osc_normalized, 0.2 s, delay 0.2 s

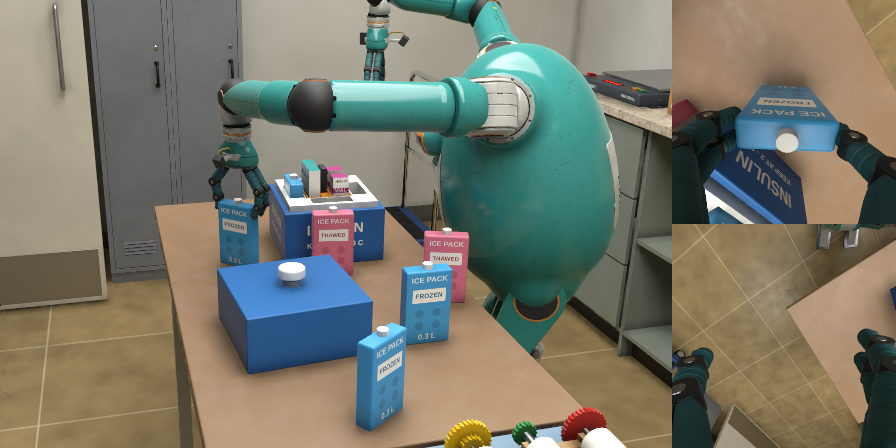R 371 -400 1096, 0 0 -100, 0 100 0, 126, tips 0 -75 146, 12 74 147, -12 74 147. L 540 196 933, 0 0 -100, 97 -24 0, 79, tips 0 50 146, 12 -45 147, -12 -45 147. Base. Camera -54 1754 1504, 22 -91 -34, -97 -24 1

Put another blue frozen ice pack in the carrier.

[0.000, 0.000, 0.000, 0.000, 0.000, 0.000, -1.00, 0.000, 0.000, 0.000, 0.000, 0.000, 0.000, 0.000, 0.000, 0.000, 0.001, 0.002, 0.225, 0.000, 0.000, 0.000, -0.01, 0.000, 0.000, 0.000, 0.000, 0.007, 0.000, 0.000, 0.007, 0.000, 0.000, 0.000, 0.000]
